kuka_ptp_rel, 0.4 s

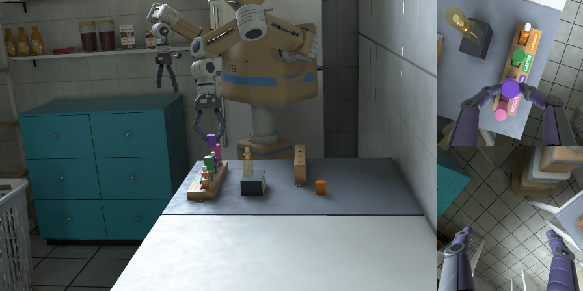R joints 132 42 -104 126 -84 32 83, 308 -270 271, 0 0 -100, 0 100 0, 126, tips 0 -74 146, 0 74 147. L joints 116 12 -122 97 -74 12 -36, 428 227 157, 12 24 -96, 90 -43 0, 25, tips 0 21 146, 0 -20 146. Torso joints 529. Base. Camera 1321 1583 581, -54 -80 -27, -81 58 -7

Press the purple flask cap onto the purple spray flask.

L: PTP_REL {A1 -1.81, A2 -0.78, A3 -0.17, A4 -0.04, A5 0.63, A6 -1.54, A7 1.20}
L: GRIP(9.9)
